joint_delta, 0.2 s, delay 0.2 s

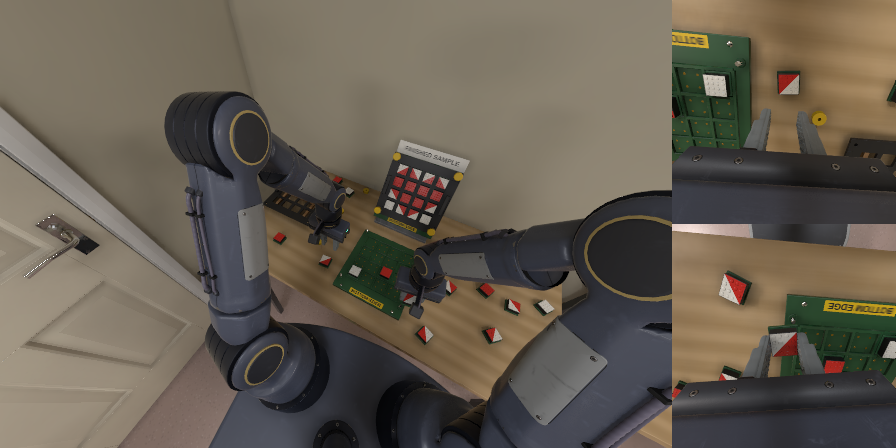R joints -40 35 -17 126 -19 30 41, 330 -80 898, 0 -1 -100, -3 100 -1, 31. L joints -18 31 -18 115 -18 37 9, 407 192 907, -1 -1 -100, 14 99 -1, 31. Torso joints 541. Base. Camera 41 28 1546, 56 22 -80, 37 -93 0

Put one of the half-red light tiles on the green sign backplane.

R446610520367571539606497 L616488502439506528373500 B500500500
